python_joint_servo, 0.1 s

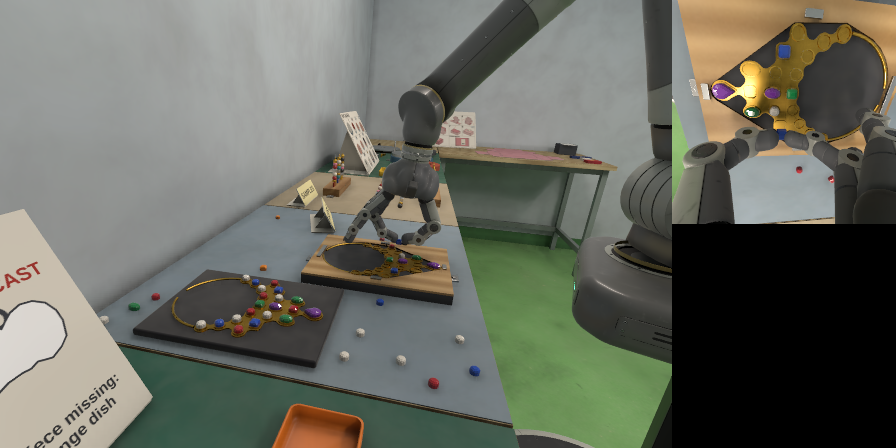R joints -31 12 -27 126 -1 45 -35, 490 53 848, 9 4 -100, 94 34 9, 6, tips 0 -19 158, 30 101 173, 0 11 161, -30 103 173. Torso joints 625. Base. Camera 217 746 1134, 50 -80 -33, -84 -54 5
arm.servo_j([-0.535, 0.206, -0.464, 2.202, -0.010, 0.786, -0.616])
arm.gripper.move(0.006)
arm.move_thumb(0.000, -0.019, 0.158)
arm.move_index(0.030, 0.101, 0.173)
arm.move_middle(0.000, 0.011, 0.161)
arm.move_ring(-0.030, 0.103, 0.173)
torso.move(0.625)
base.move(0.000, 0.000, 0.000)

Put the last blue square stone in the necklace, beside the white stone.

arm.servo_j([-0.537, 0.208, -0.463, 2.205, -0.010, 0.774, -0.612])
arm.gripper.move(0.000)
arm.move_thumb(0.000, -0.015, 0.156)
arm.move_middle(0.000, 0.005, 0.158)
arm.move_ring(-0.030, 0.102, 0.173)
